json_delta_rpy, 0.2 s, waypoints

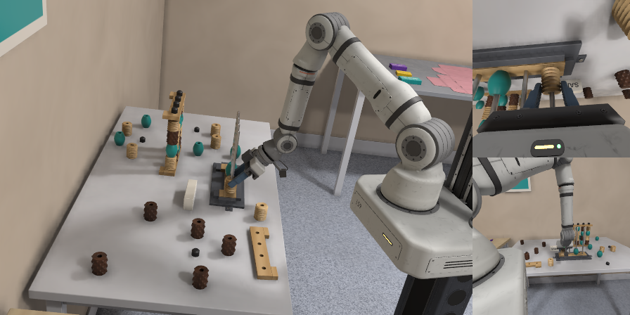R 415 -412 70, 64 -17 -75, 26 97 0, 39. Base. Camera 876 996 916, -28 -84 -46, -96 25 12

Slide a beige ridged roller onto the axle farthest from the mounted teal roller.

{"arm": {"position": {"x": -0.1, "y": 0.1, "z": 0.3}, "rotation": {"roll": -0.1, "pitch": -0.6, "yaw": -0.1}, "grip": 0.52}}
